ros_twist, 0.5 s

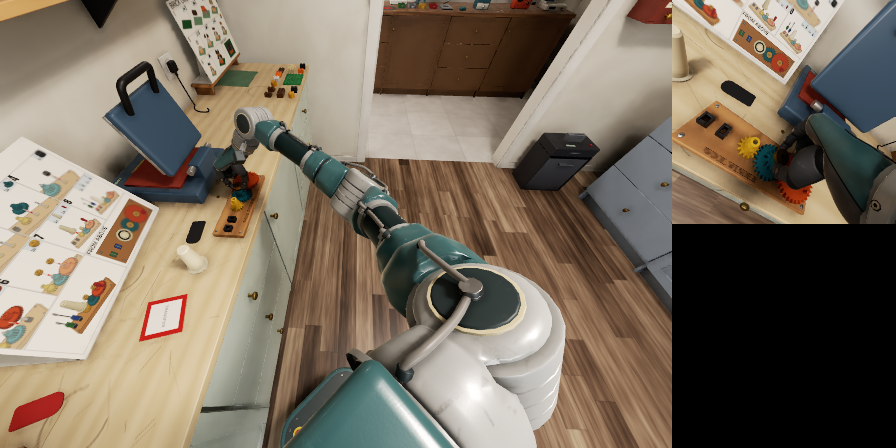R 706 -178 67, -1 0 -100, 69 73 -1, 9, tips 15 30 124, 16 64 126, 7 44 73, -10 40 65, -21 39 59. Base. Camera 111 -52 573, 45 -40 -80, -66 -75 0

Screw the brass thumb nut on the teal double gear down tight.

twist: {linear: {x: 0.000, y: 0.001, z: 0.000}, angular: {x: 0.00, y: 0.00, z: -1.82}}
gripper: {position: 0.000}
thumb: {thumb_x: 0.001, thumb_y: 0.005, thumb_z: -0.002}
index: {index_x: 0.000, index_y: -0.006, index_z: -0.003}
middle: {middle_x: 0.000, middle_y: 0.000, middle_z: -0.009}
ring: {ring_x: 0.000, ring_y: 0.000, ring_z: -0.009}
little: {little_x: 0.001, little_y: 0.001, little_z: -0.007}
cmd_vel: {linear: {x: 0.000, y: 0.000}, angular: {z: 0.000}}
